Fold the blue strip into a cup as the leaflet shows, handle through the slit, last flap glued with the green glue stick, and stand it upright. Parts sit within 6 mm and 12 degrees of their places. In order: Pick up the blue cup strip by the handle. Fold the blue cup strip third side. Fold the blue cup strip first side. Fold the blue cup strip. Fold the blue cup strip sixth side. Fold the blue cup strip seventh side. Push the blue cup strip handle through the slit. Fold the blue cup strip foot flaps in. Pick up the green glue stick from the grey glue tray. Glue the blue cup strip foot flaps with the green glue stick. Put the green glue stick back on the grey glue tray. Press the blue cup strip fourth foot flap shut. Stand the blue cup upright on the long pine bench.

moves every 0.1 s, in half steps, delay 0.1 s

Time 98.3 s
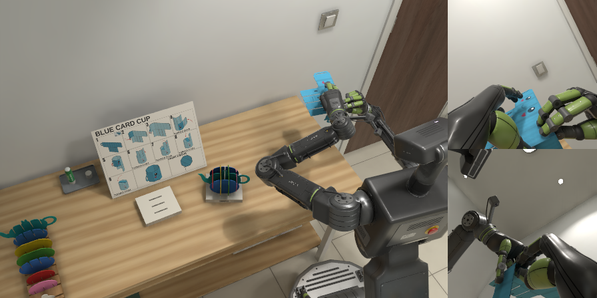C551 R622821558405487470516402491000t515543624i524551625m507553625r490543556l479542551e703868517 L613818561509576565521562424096t515512623i523394624m506394625r490460566l478461560e552835489

hold
hold
L503498493
L506498483t500497501
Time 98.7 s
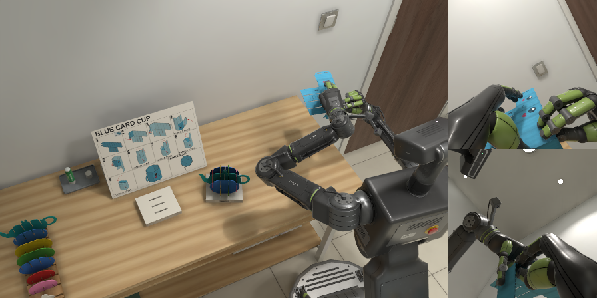C551 R622821558405487471516402491000t515543624i524551625m507553625r490543556l479542551e703868517 L613818562509576564521562424096t515514622i523394624m506394625r490460566l478461560e552835489

L508494473
L509486466e499488504
L511470464t500500501
L511454464t500499500i500501500m500502500
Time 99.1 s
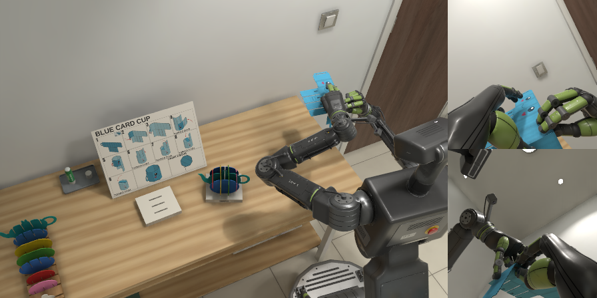C551 R622821558405487470516402491000t515543624i524552625m507553625r490543556l479542551e703868517 L614817557509576565521562425096t515511623i523394624m506394625r490460566l478461560e551834490

R502498500496500499500 L504464469510514501500t500484501i500516501m500512500
R504498501487500496500e520500499 L492494475525534502500t500487501i500516501m500513500
R502500500481500495500 L480516477535544501500t500488501i500514501m500512500e424566378
R500500500479500495500 L476518475538546498500t500494500i500513500m500512500e431564360
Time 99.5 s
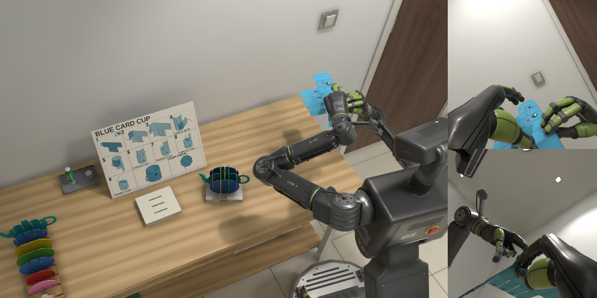C551 R623821558405487471515401495000t515543624i524552625m507553625r490543556l479542551e705869517 L615811552516570569512568428081t515501624i523408625m506404625r490460566l478461560e546834485

R502500500479500495500e519506493 L478518477540546498500t500498498i500512500m500512500e443544359
R505498503479500495500 L481518479540544498500t500498498i500511500m500512500
R507498505479500495500 L483522478542544496500t500490500i500512500m500512500
R507500503479500493500 L483524478544544494500t500488500i500512500m500512500
